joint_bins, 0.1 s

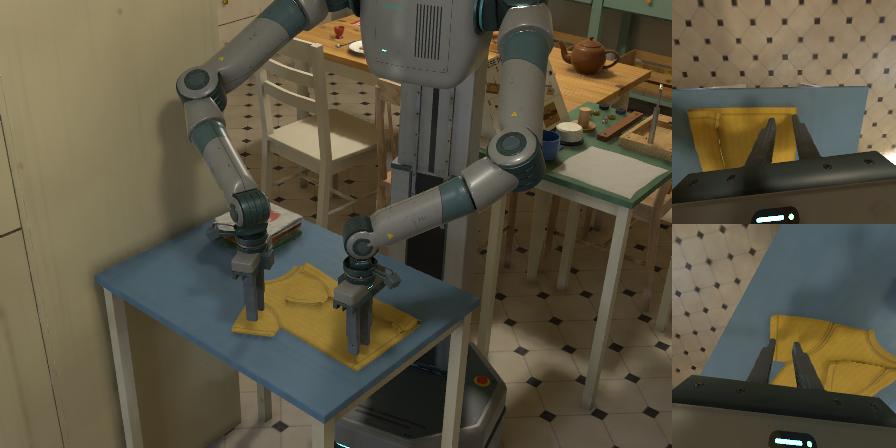R joints 63 24 -99 75 70 -65 -44, 621 -147 848, 0 1 -100, -98 -19 0, 32. L joints 64 20 -99 73 69 -66 -38, 628 113 850, 0 1 -100, 99 -12 0, 30. Torso joints 930. Base. Camera 1986 737 1977, -78 -39 -49, -45 89 1

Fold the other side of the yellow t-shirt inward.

127 126 128 123 130 128 122 63 127 127 127 126 128 129 122 60 128 128 128 128
